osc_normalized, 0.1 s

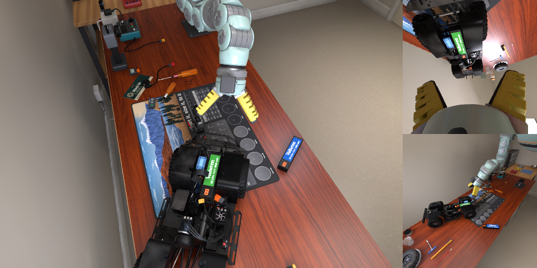R 260 404 283, 30 51 -81, -86 52 1, 87. Camera 423 814 792, -14 -60 -79, -95 30 -6

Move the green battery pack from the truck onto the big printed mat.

[-0.001, 0.000, -0.051, 0.000, 0.000, 0.000, -1.00]
